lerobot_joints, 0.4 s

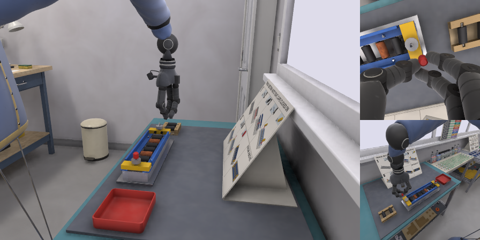R joints 116 7 -112 100 -67 22 124, 704 124 131, 0 0 -100, 53 85 0, 0, tips 0 -10 175, 15 18 178, -15 1 174. Torso joints 582. Base. Camera 665 -942 442, 8 95 -30, 100 -8 1
{"j1.pos": 116.1, "j2.pos": 7.3, "j3.pos": -112.1, "j4.pos": 99.8, "j5.pos": -67.3, "j6.pos": 22.4, "j7.pos": 124.2, "grip.pos": 0, "thumb_x.pos": 0.0, "thumb_y.pos": -10.2, "thumb_z.pos": 175.2, "index_x.pos": 15.2, "index_y.pos": 18.3, "index_z.pos": 178.3, "middle_x.pos": -15.2, "middle_y.pos": 1.4, "middle_z.pos": 174.1, "t1.pos": 581.5, "forward.pos": 0.0, "left.pos": 0.0, "turn_left.pos": 0.0}

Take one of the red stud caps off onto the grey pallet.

{"j1.pos": 114.4, "j2.pos": 1.3, "j3.pos": -115.4, "j4.pos": 83.0, "j5.pos": -68.3, "j6.pos": 26.9, "j7.pos": 119.7, "grip.pos": 0, "thumb_x.pos": 0.0, "thumb_y.pos": 5.2, "thumb_z.pos": 167.9, "index_x.pos": 15.2, "index_y.pos": 0.7, "index_z.pos": 171.2, "middle_x.pos": -15.2, "middle_y.pos": -3.6, "middle_z.pos": 171.2, "t1.pos": 581.6, "forward.pos": -0.2, "left.pos": -0.1, "turn_left.pos": 0.0}
